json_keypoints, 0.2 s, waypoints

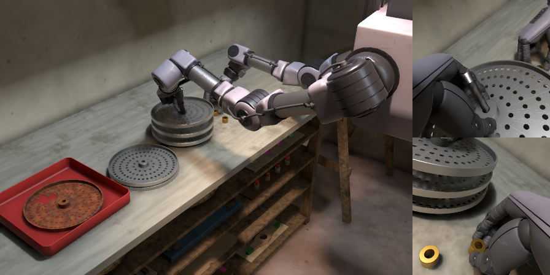R 668 -178 18, -18 27 -95, 81 59 1, 13, tips 14 32 124, 22 61 125, 5 59 125, -11 40 58, -27 39 53. L 687 4 103, -15 -25 -96, -81 58 -3, 22, tips 16 -26 124, 22 -64 126, 5 -62 125, -12 -43 56, -28 -40 51. Base. Camera -219 1122 866, 50 -69 -52, -82 -58 -1
{"right": {"points": [689.2, -209.7, 131.3, 654.4, -187.4, 17.5, 681.1, -167.9, 17.9], "thumb": [14.4, 32.0, 123.7], "index": [21.7, 61.1, 125.5], "middle": [5.0, 59.2, 124.7], "ring": [-11.5, 40.3, 58.2], "little": [-27.4, 38.6, 53.4]}, "left": {"points": [705.6, 34.3, 217.2, 670.3, 16.2, 102.1, 704.4, -8.3, 103.1], "thumb": [15.9, -25.8, 124.2], "index": [22.0, -64.1, 125.7], "middle": [5.0, -61.6, 124.6], "ring": [-11.8, -43.2, 55.7], "little": [-27.7, -40.1, 50.7]}, "base": [0.0, 0.0, 0.000]}

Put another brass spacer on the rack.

{"right": {"points": [689.3, -209.7, 153.3, 659.6, -183.6, 39.5, 675.8, -171.8, 39.8], "thumb": [17.4, 49.0, 117.7], "index": [20.7, 49.1, 121.5], "middle": [5.0, 52.1, 121.7], "ring": [-11.4, 41.0, 56.9], "little": [-27.2, 39.1, 52.0]}, "left": {"points": [705.5, 34.6, 217.6, 675.3, 12.8, 102.6, 698.8, -4.1, 103.3], "thumb": [15.9, -24.8, 124.2], "index": [22.0, -65.1, 125.7], "middle": [5.0, -62.6, 124.6], "ring": [-11.6, -43.3, 55.7], "little": [-27.3, -39.3, 51.3]}}
